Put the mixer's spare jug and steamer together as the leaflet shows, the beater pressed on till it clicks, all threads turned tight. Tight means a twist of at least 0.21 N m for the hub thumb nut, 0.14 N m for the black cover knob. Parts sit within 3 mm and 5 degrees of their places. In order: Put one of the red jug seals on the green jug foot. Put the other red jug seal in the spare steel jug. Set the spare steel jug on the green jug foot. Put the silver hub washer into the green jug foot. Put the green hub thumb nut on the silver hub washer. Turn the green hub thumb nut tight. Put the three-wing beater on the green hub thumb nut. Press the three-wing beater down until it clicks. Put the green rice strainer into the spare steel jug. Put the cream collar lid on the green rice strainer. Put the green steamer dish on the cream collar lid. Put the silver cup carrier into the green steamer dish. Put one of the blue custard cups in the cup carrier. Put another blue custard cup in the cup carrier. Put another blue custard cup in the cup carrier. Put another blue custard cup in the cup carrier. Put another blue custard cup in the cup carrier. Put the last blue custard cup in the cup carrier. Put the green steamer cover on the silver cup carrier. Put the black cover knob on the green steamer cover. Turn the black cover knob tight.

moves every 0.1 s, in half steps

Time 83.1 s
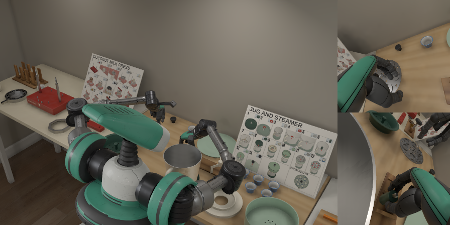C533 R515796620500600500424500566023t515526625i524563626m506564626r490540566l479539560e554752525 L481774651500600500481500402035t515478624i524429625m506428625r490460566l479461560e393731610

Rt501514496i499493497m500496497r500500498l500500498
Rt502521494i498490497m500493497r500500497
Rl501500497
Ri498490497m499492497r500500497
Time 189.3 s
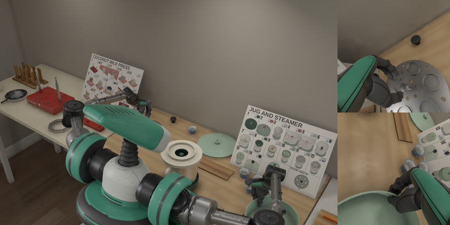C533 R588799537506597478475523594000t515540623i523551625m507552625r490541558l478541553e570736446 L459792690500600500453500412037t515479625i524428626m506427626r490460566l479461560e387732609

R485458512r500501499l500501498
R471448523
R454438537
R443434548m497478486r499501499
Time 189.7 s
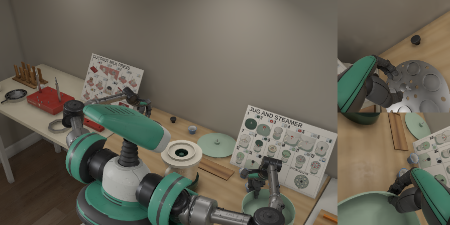C533 R582790541506597478475522594000t515540623i523551625m507552625r490541557l478542551e570734447 L459792690500600500453500412037t515479625i524428626m506427626r490460566l479461560e387732609

R434432555e510466541
R430432557e511460549
R425434559e508452553
R425436559
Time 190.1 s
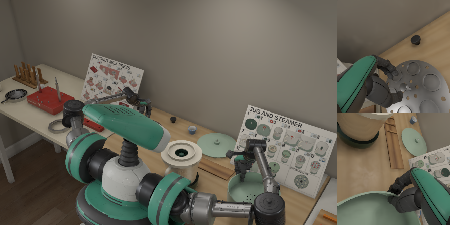C533 R568776552506597478475523594000t515540623i523551625m507552625r490542556l478542551e572726457 L459792690500600500453500412037t515479625i524428626m506427626r490460566l479461560e387732609

R427436561
R425438561
R425440561
R425440562e488448573
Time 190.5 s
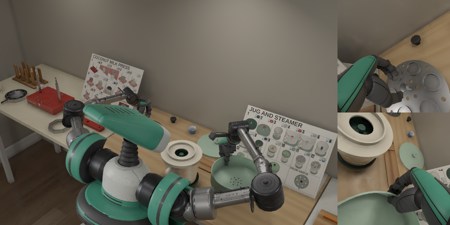C533 R552764565506597478475523594000t515540623i523551625m507552625r490542556l478542551e572717470 L459792690500600500453500412037t515479625i524428626m506427626r490460566l479461560e387732609

R425442564e482448579
R425444564e476450578
R423450566e472456579
R422454568e463456583
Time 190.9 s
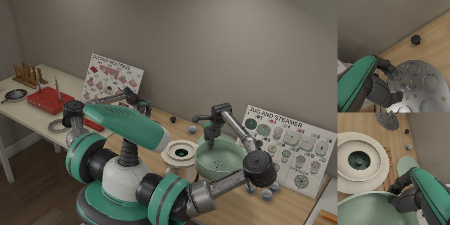C533 R536753578506597478475523594000t515540623i523551625m507552625r490542556l478542551e568707486 L459792690500600500453500412037t515479625i524428626m506427626r490460566l479461560e387732609

R422466570
R426478571
R435490566
R446500555t508541474i496480489r500501500e461486560
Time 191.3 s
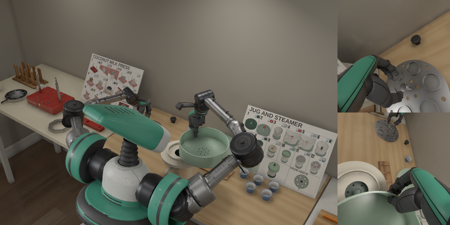C533 R521748592506597478475523594000t515540623i523551625m507552625r490542556l478542551e559702503 L459792690500600500453500412037t515479625i524428626m506427626r490460566l479461560e387732609

R462506538e472492541
R475508524
R489506511
hold
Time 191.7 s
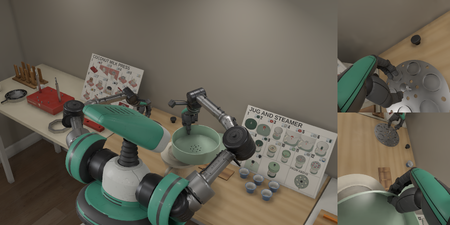C533 R515750598506597478475523594000t515540623i522551625m507552625r490543556l478542551e555701510 L459792690500600500453500412037t515479625i524428626m506427626r490460566l479461560e387732609

hold
hold
hold
R483498506
